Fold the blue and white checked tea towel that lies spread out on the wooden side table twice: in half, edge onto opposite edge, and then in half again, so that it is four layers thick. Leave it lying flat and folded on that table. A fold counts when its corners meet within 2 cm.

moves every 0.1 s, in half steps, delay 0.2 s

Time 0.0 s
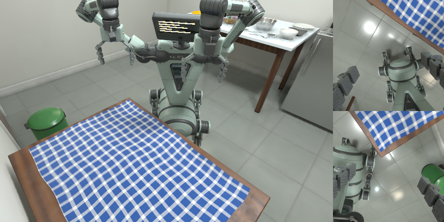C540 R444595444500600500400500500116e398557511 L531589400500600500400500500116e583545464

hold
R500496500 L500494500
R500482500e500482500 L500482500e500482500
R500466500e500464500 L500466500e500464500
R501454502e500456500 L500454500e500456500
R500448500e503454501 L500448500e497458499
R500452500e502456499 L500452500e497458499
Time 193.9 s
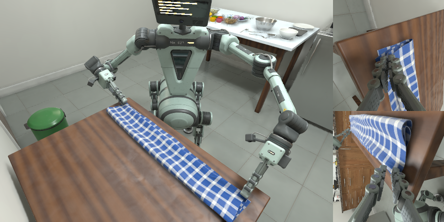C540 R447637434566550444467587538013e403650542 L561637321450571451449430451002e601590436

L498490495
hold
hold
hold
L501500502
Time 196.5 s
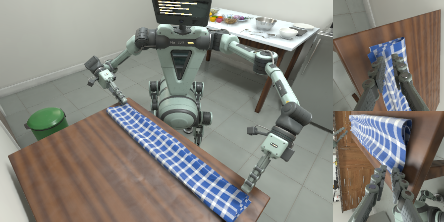C540 R447637434566550444467587538013e403650542 L560630322450572452448431450015e600587436

L499518498
L502514499
L506512499
L506510499
L504508498
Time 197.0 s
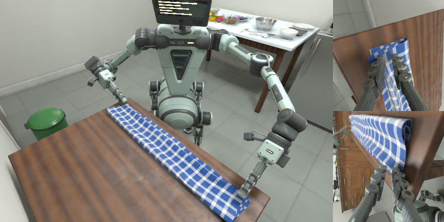C540 R447637434566550444467587538013e403650542 L558635320450572452448431450015e597590435

L502504499
hold
hold
R500492500 L500494500
R498482501e487488495 L503486501
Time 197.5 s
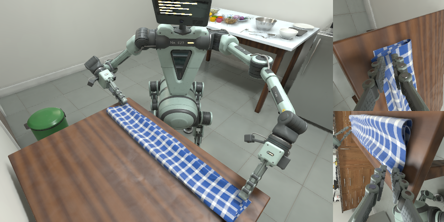C540 R447637434566550444467587538013e403650542 L559636320450572452448431450015e597591435

R495476504 L504478505
R493474508499500498500 L508474507
R488474512497500497500 L512472512
R480478520496500495500 L517474519
R477486526495500494500 L522480523
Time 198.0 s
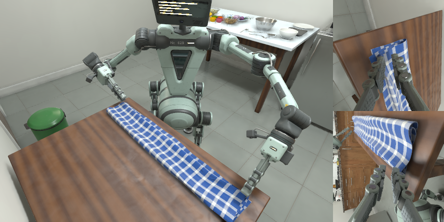C540 R445632435566549443468587538013e401648541 L561631321450572452448431450015e600588436

R473492528495500494500 L527482525e548480522
R472496526495500494500 L527488525e544480524
R478500523495500494500 L524494524
R489502514496500495500 L514500516
hold
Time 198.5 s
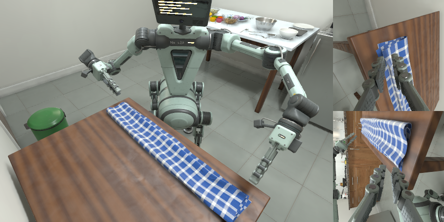C540 R438629442569542441473590533013e407652546 L567626328451572451448431450015e612583441

hold
hold
hold
R505498491503500503500 L486500498
R513498481504500505500 L470500496
R516500473504500505500 L461500496
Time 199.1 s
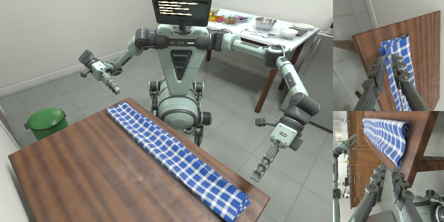C540 R438629443569540440474591532013e410654548 L568626329450572452448431450015e615582443

R518500472504500505500 L458500495
R521500469504500505500 L457502493
R523502468505500506500 L459504492
R519508469504500505500 L465512490
R517514475503500503500 L471518489
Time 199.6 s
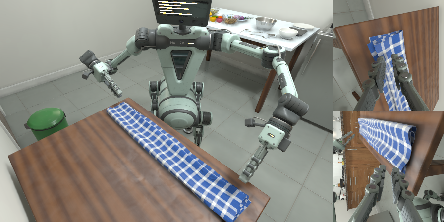C540 R441629437568545442471589535013e402649541 L559626328450572452448431450015e609582440

R510520484502500504500 L484520494
R504522494 L495518498
R502520499 L503516501
R500516500 L503516501
R503510503 L503514501
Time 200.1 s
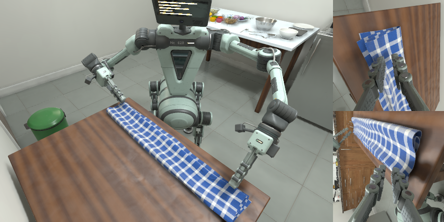C540 R446633431566550444467586538013e399647537 L552631326450572452448431450015e605584438

R504506505 L503512501
R504502505 L503510503
R504502505 L503510503
R504502505 L503508501
R504500505 L503506501
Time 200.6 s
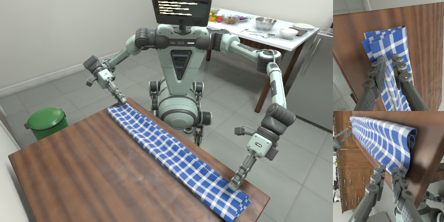C540 R447635431566550444467586538013e400648539 L553634326450572452448431450015e606586438

R504500505 L503504501
R504500505 L503504501
R503500503
hold
hold
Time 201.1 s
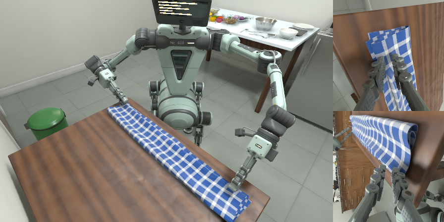C540 R448636433566550444467586538013e401648540 L554636327450572452448431450015e607587438

hold
R500484500 L501486502
R500468500502502499503 L502472504500500500503
R504466500509510500500 L501468506502500499500
R507472497518520501504e462456484 L500476509503500497500
R506478495523524503500e456446480 L497484508503500497500
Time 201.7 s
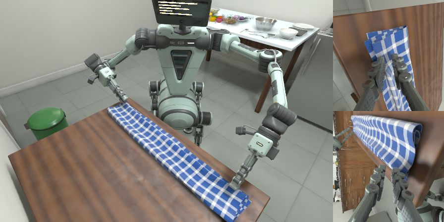C540 R448632433566550444468586539013e399647539 L554633327450572452448431450015e607586439

R507484497525526502506 L499488507503500497500
R509488496525526502500 L499492507503500497500
R511492495525526502500 L498492505503500497503
R511492495525526502500 L498494505503500497500
R508492494525528502500 L496496506505500496500
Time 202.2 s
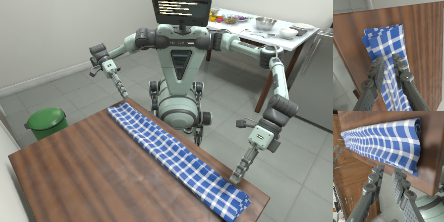C540 R450627432553562442476576560019e389633532 L553629329452575453446433448018e607582439

R508494494526526504500 L496496506505500496500
R510494493524526504505 L496496506505500496504
R513494494524522509500 L495496509506500495500
R514494492521514512507 L493496510507500492500
R514496492515498519500 L493498510507500492500
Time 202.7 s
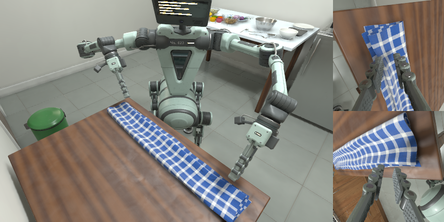C540 R453625430537577448491558581019e379609520 L553627331455578456444437446023e606579439

R513498494509484524500 L493500508507500492503
R509498496506476524500 L494500507507500492500
R507500497505472522500 L496498506506500495500
R506500495505470522500 L495500504505500496500
R506500495505468520503 L497500503503500497500
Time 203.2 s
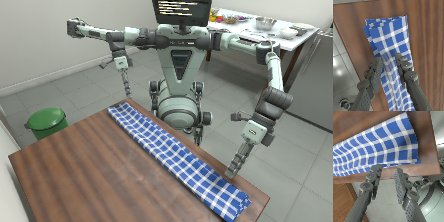C540 R456624428520590461480543588026e380576508 L551627333461584462440446441028e601576437

R505500498504468518500e515468475 L497500503503500497500
R504500498502470519504 L497500503503500497503
R504502498502470519500 L496500502
R504500498504468518500 L496500502502500499500
R504500498504468518500 L499500503504500498500
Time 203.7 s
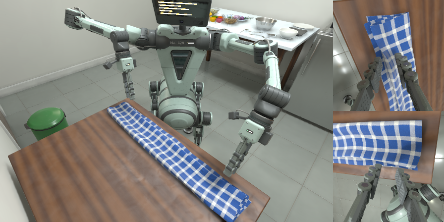C540 R458624427512595470448532579030e385563500 L550627334464587465438450440028e598576437

R504502498504468518500 L499502503503500497500
R504502498503468516500 L498502501
R502502499503468516500 L498500501502500499500
R502502499503466516500 L498500501502500499500
R504502498503466516503 L498500501502500499503
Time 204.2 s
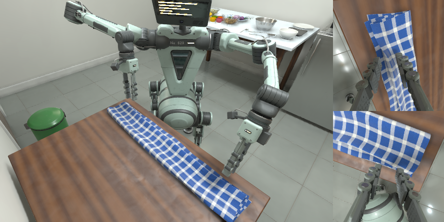C540 R459624427504597475422518559030e390555494 L549627335466588466437452439031e596575436

R502502499503468516500e511490482 L498500501501500497500
R502502499503468516500
R502502499502468514500 L498500501
R504502498503468516500 L501502502502500499500
R502502499503468516500
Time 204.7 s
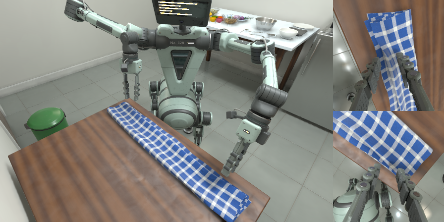C540 R459625427496598478405503532033e394551489 L549627335467589468436454438034e595575436

R502502499503468516500 L498502501
R503502501505466515500
R503502501505466515500 L498500501502500499500
R502502499502468514500
R502504499503468516500 L498500501
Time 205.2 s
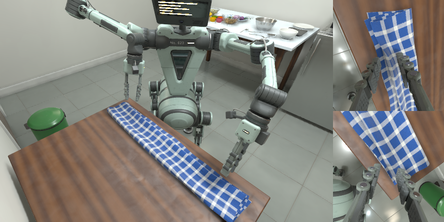C540 R460625427488597479401489504033e398547485 L549627335468589468436455438034e594575436

R503504501503468516500
R501502502503468516503e509496487
R501502502503468516500 L498500501499500498500
R502504499505468515503
R502504499505468515503 L500502500502500499500
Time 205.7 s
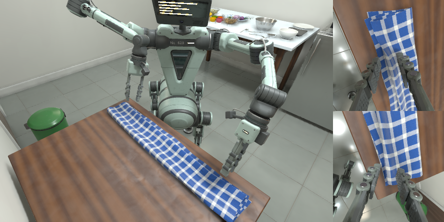C540 R461626427481595477407475473033e402545481 L549627335468590469436455437034e594575436

R501502502503466516500 L500500500502500499503
R501502502504468518500 L497500499500500500503
R501502502503470516500 L498500501500500500503
R502502499502482510500 L500502500500500500503
R500502500
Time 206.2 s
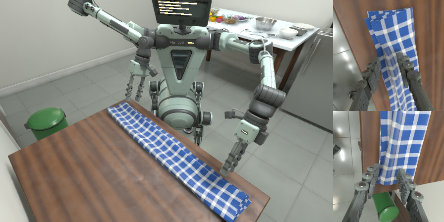C540 R461627427474593473426463444036e406542479 L548627335469590469435457437034e593575435

R500500500
hold
hold
hold
R498502496501500497500 L512500492497500503496
R496504495505500496500 L524502485493500508493
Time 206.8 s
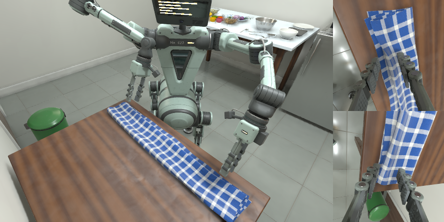C540 R461627427471591472435459436036e407541478 L548627335469590469435456437037e593575435

R494506496506500495500 L529506482492500510500
R493508494507500492503 L529506482491500509490
R493510494508500490500 L528506480493500508500
R492512493508500490500 L529512478494500507500
R492516493510500489500 L527516477495500504500
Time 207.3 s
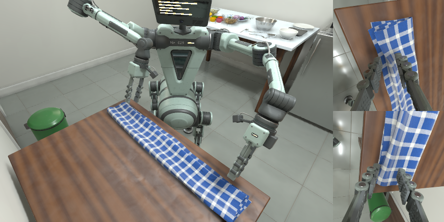C540 R460628426475594476433465435036e404544479 L554628332463586464438449440026e598578436

R492518493512500488500 L522518477496500502500
R492518493512500488500 L518520481
R495518494509500491500 L513522485500500500497
R498516496506500493500 L505520487
R499516498505500496500e493518494 L499514487
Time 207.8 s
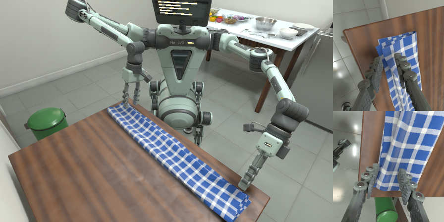C540 R458633424486598486430480432039e399550479 L561633326460583461440444442026e595584434

R497514499503500497500 L495508489
R500510500 L495506494
R500504500502500499500 L497504497
hold
hold
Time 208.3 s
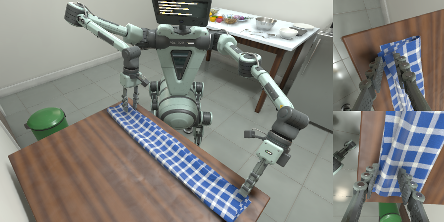C540 R457637423490599490429485431039e398554478 L561636323460583461440444442023e584588432

hold
R500500500500500500494 L497500499
R500500500500500500488 L497500497500500500497
L495502498500500500497
R501500502500500500482 L496502500e506500499
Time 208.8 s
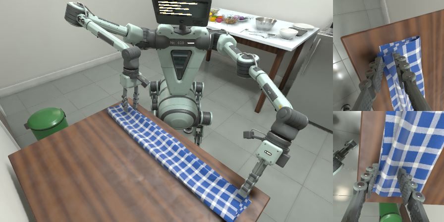C540 R457637423490599491429486431039e398554478 L560636323460583461440444442023e582588432

R503502503 L498502501e516498501
R504502505500500500493 L502502499
R503502503 L501502497500500500493
R503504503500500500492 L500504500500500500480e481506498
R507504506500500500493 L504506500e511502499
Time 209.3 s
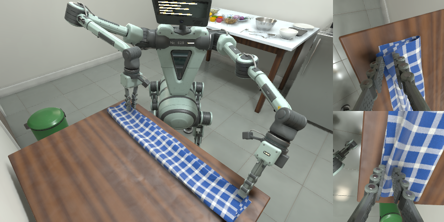C540 R458637424490599491429486431013e398554478 L560637323460583461440444442019e581589432

R508504507 L506508504e544494504
R504502505500500500495
R501502502
hold
hold
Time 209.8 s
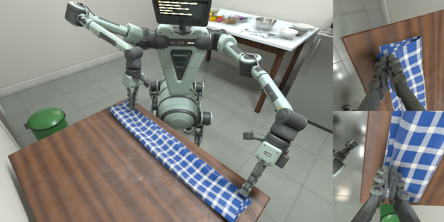C540 R459638425490599490429486431002e398553477 L561638323460583461441444442002e585588432

hold
R500492500495500504500 L500496500494500505500
R501482502489500509500 L500488500488500512500
R503476503484500514500 L502482499481500522500
R503478503485500516500 L499478498477500526500
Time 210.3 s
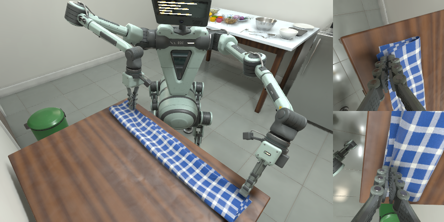C540 R459637425488599488429483431002e399553478 L561637323458581458442441444002e590588433

R503480501486500517500 L500480500477500526500
R503482503486500517500 L500482500477502526500
R503486503485500516500 L499484498474502525500
R503488503485500516500 L500488500474500525500
R504490505485500516500e521490484 L500488500477500526500
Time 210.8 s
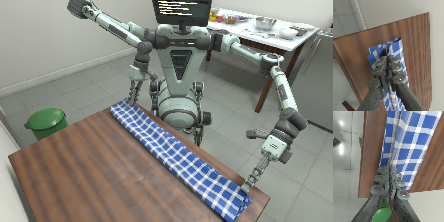C540 R460631426473593474434463435002e404545477 L560632323442559444458419459002e611591440

R504492505483500516500e515504475 L500490500477500526500
R502496504483500516500e517508470 L500494500476500524500
R503496503483500516500e522506466 L500494500474500525500
R503496503484500518500e526508462 L499494498475500527500
R503496503484500518500e526510460 L499498498478500523500
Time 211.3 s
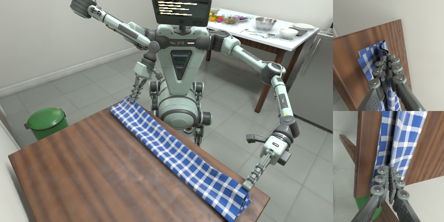C540 R461629427461584461440445442002e410543472 L560629323432533434476406477002e620605446

L502500499485500516500e486554508
hold
hold
R500500500498500501500
hold
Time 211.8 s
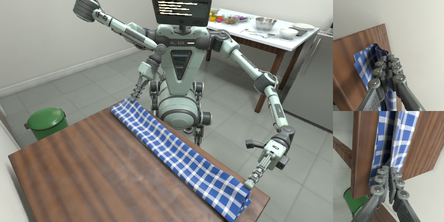C540 R462628427452574453447433448002e415545465 L561628323429510430492401493002e619619449

hold
hold
R503504497 L504506498502500499500
R504508494 L508512494503500497500
R505514496 L509518496506500493500e494500496
R504520498 L504520500507500492500e498496496
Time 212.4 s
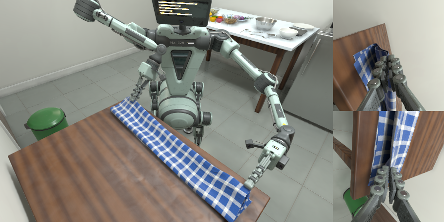C540 R462629427452574453447433448002e416545464 L561629322429511431492401492002e619619449

R502522499498500501500 L504522500509500491500e501490497
R500522500 L504520500510500489500e501488497
R500520500499500503500 L503518501510500489500e500486496
R500518500 L501516502509500491500e502482495
R500514500498500501500 L503516501507500492500
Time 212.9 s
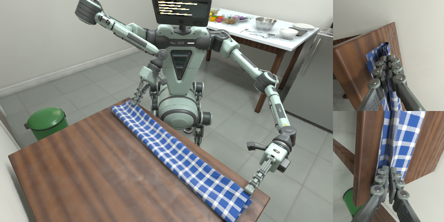C540 R463634426452573452447432449002e419547460 L563634322430522432484402485002e618617448

R500512500498500501500 L501512502507500492500
R500508500
L500502500
R498502501
hold
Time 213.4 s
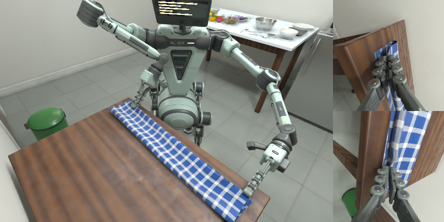C540 R463637426451572451449430450002e421548458 L563637322432531434478405478002e618614447

hold
R498496501
R497490499
R497488497
R498490495498500501500
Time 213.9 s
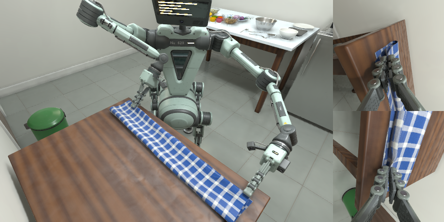C540 R462637426451572451448431450002e421548458 L563638322432531434478405478002e618614447

R494494492497500503500
R491500491495500504500e498506495
R493506494
R497512497499500503500
R499512498499500503500
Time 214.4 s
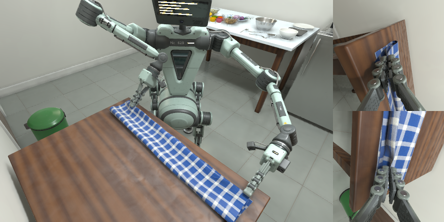C540 R461635425449570450450429451002e420547459 L563638322432531434478405478002e618614447

R500510500
hold
R500502500
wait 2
R502494504 L500494500498500501500
R505488506 L500490500495500504500
